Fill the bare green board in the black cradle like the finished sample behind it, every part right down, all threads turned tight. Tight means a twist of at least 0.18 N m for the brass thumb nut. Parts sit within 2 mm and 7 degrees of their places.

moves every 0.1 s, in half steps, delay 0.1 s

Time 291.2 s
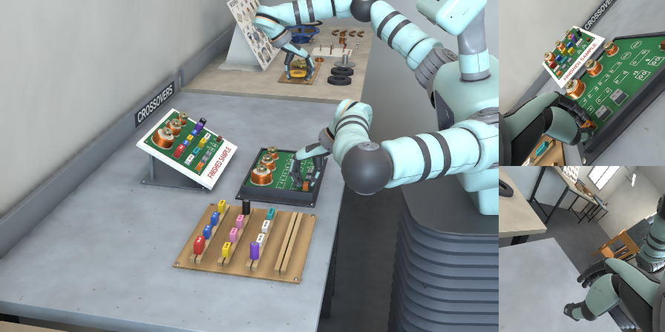C524 R540633722500600500600500496039t512513605i518565605m503565605e587577712 L537660588500600500598500479010t513471605i520448606m505449606e557613508

L503484500t500511500i500492500m500492500
L500470494t500512500i500493500m500494500
L488464471t500508500i500496500
L474464446t500502500
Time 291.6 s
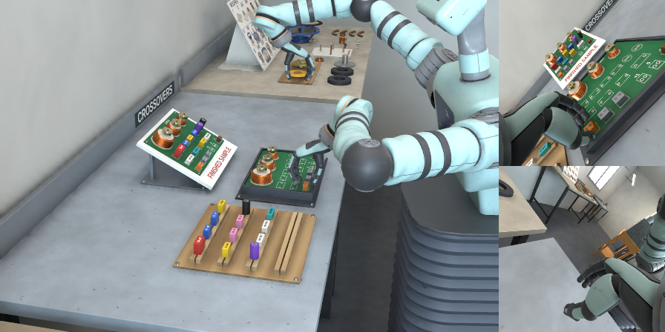C524 R540633722500600500600500496039t512513605i518565605m503565605e587577712 L536656587500600500598500479027t513480604i520441605m505442606e558609505

L460476418
L450488400
L446494393
L446496393
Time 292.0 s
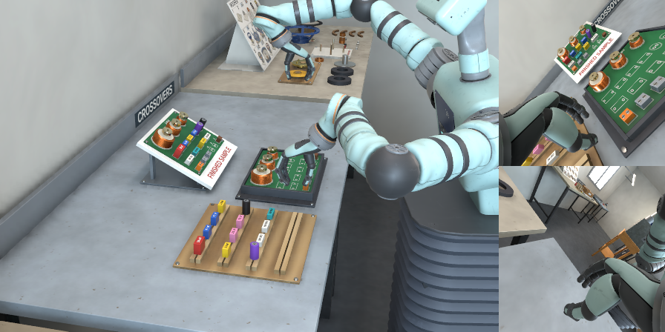C524 R540633722500600500600500496039t512513605i518565605m503565605e587577712 L526652569500600500598500479027t513481605i520441606m505441605e571609489

L448498399
L451502408
L462512427
L472520444
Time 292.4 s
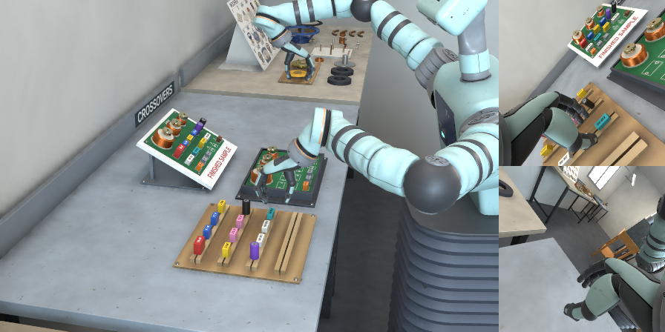C524 R540633722500600500600500496039t512513605i518565605m503565605e587577712 L515652548500600501598500479027t513481605i520441606m505441605e581608480

L486524469
L498522491
L503512500
hold
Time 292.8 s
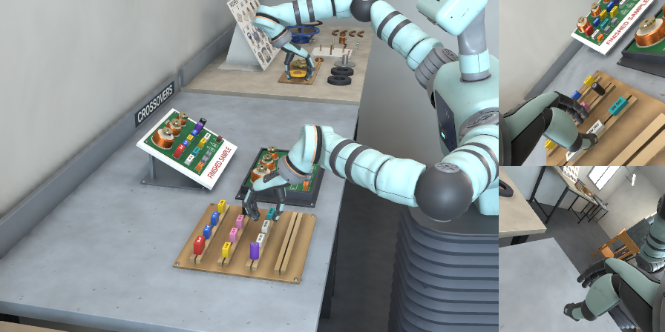C524 R540633721500600500600500496039t512513605i518565605m503565605e587577712 L512657542500600500598500479027t513481605i520441606m505441605e583610479

hold
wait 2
L501498502
hold
hold
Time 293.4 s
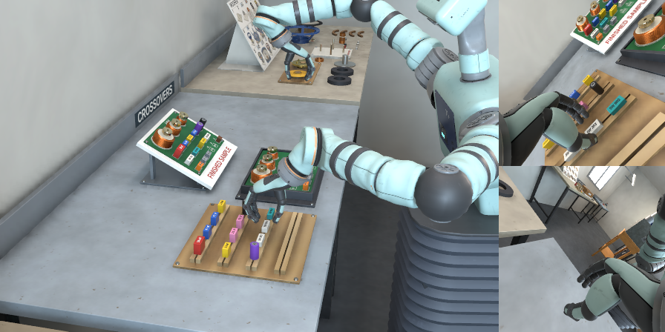C524 R540633722500600500600500496039t512513605i518565605m503565605e587577712 L512658542500600500598500479027t513481605i520441606m505441605e583610479

hold
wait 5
L503504500t500494500i500506500m500505500
L503512500500498500500
L503516500i500506500m500505500
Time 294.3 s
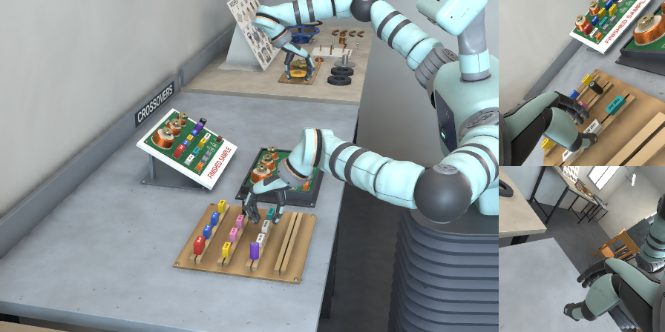C524 R540633722500600500600500496039t512513605i518565605m503565605e587577712 L512660542500600500598500479020t513477605i521445606m505444605e582611479

L503514500t500495500i499506500m500505500
Lt500496500i500506500m500505500
Lt500496500i500506500m501505500
L502498499t500495500i500507500m501505500
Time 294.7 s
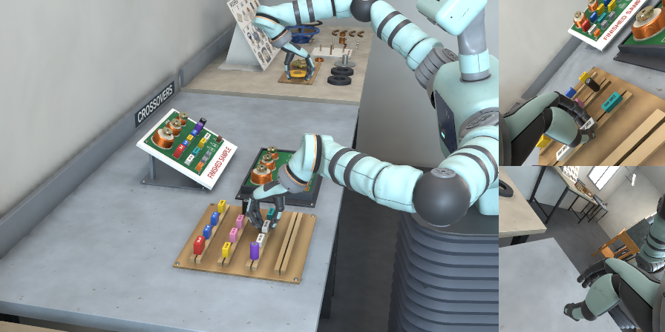C524 R540633722500600500600500496039t512513605i518565605m503565605e587577712 L512662542500600500598500480011t513473605i520450606m505449606e582612479

Lt500500499i499501500m500506500
Lt500496499i499504499m500502499
L503498500t501491497i498506497m499503497
Lt501487496i499507497m499504497
